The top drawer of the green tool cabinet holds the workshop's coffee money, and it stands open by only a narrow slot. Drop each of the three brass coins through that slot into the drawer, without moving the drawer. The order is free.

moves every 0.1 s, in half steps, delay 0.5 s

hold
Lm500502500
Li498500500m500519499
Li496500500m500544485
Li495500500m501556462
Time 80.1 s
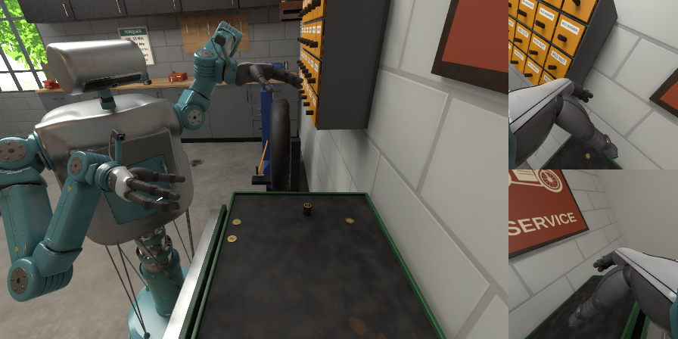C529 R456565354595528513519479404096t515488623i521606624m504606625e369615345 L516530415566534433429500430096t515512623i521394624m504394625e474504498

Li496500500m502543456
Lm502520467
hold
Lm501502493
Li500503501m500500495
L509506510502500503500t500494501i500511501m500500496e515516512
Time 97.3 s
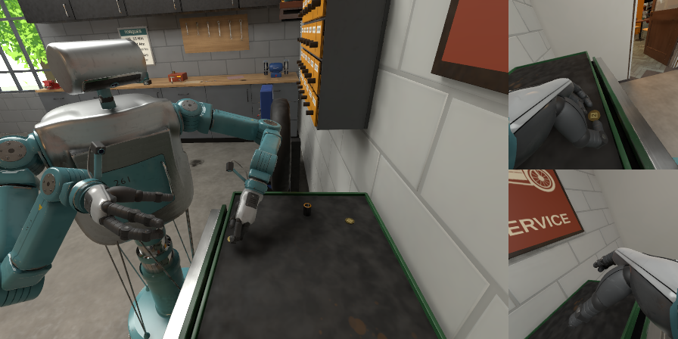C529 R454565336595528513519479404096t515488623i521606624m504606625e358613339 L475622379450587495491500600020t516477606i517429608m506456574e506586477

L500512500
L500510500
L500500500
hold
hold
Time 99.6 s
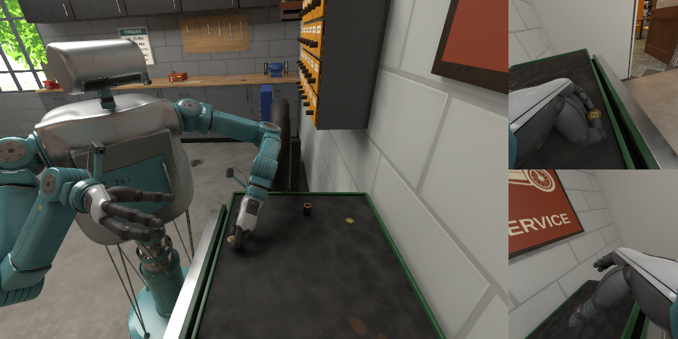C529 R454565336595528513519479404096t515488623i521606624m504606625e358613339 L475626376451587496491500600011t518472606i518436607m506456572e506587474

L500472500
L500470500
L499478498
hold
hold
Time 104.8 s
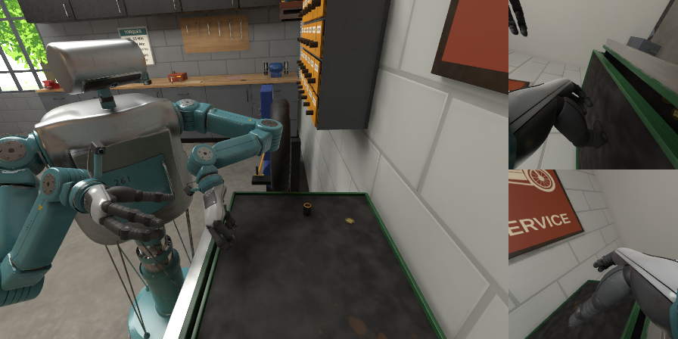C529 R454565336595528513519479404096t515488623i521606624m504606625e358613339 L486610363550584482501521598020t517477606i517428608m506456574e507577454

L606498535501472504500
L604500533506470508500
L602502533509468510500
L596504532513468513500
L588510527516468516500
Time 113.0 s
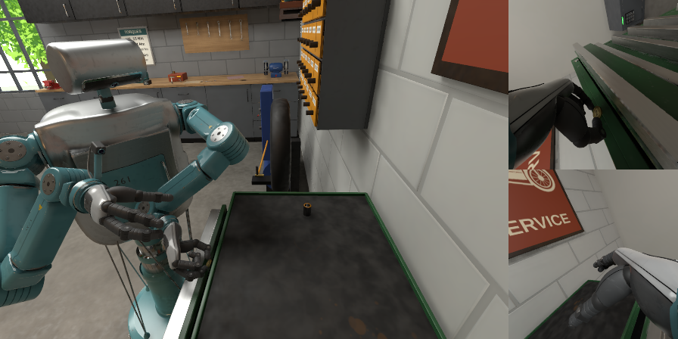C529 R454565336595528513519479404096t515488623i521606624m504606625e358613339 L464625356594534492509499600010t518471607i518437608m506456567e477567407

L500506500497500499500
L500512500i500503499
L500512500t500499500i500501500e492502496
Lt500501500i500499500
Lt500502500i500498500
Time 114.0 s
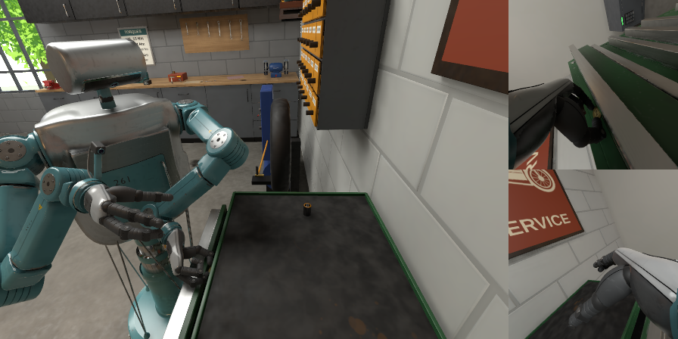C529 R454565336595528513519479404096t515488623i521606624m504606625e358613339 L465629356594533492509500600011t517472607i518436608m506456568e476569407

L500412500t497515508i498485508m500500503e498406504
L503416501t498515514i498483517e497418509
L498428501t499514515e495430511
L488440501t501510510e490444507
L486454500t501505504i500496502e483454504
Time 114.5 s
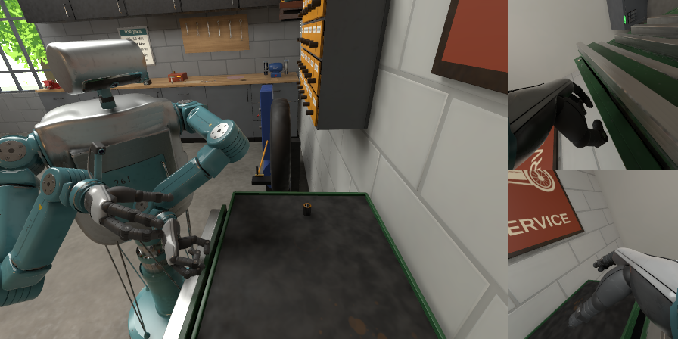C529 R454565336595528513519479404096t515488623i521606624m504606625e358613339 L464615356594533492508500600023t517479607i517427608m506456573e477559407

L488466501t501501501e484466501
L493482500t501501500e494482502
Lt500501500e497496499
Lt499501500
hold
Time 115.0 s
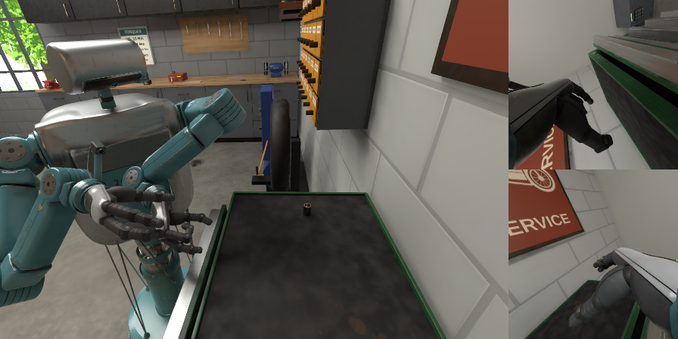C529 R454565336595528513519479404096t515488623i521606624m504606625e358613339 L462597356594533492508500600051t515499624i515409625m506456574e475541409

hold
hold
hold
hold
hold
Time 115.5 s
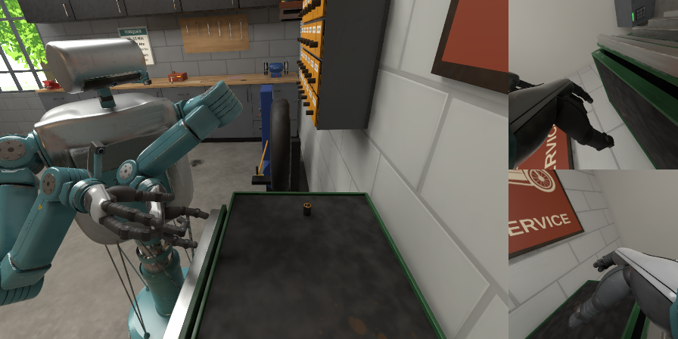C529 R454565336595528513519479404096t515488623i521606624m504606625e358612339 L461595356594533492508500600053t515499624i515406625m506456574e474539409

hold
hold
hold
hold
hold
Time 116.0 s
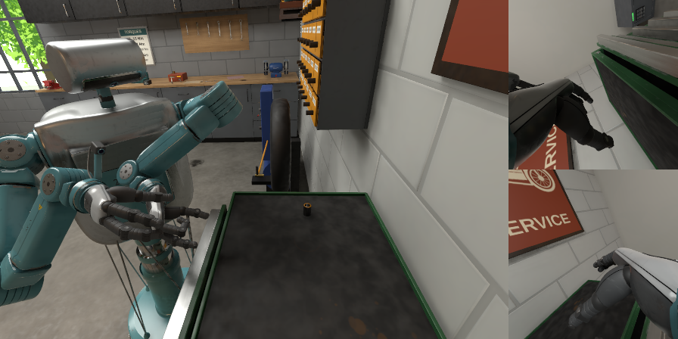C529 R454565336595528513519479404096t515488623i521606624m504606625e358613339 L461595356594533492508500600053t515499624i515406625m506456574e474539409

hold
hold
hold
hold
hold
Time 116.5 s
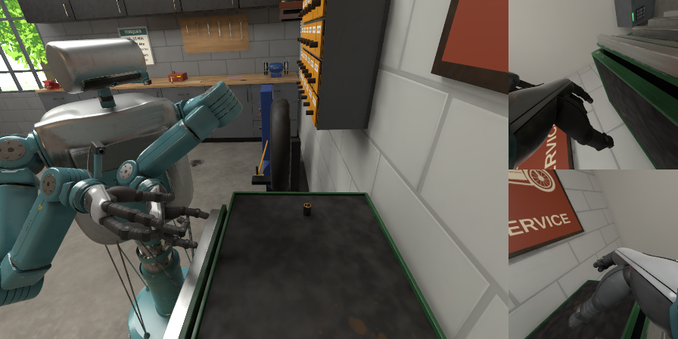C529 R454565336595528513519479404096t515488623i521606624m504606625e358613339 L461595356594533492508500600053t515499624i515406625m506456574e474539409

done
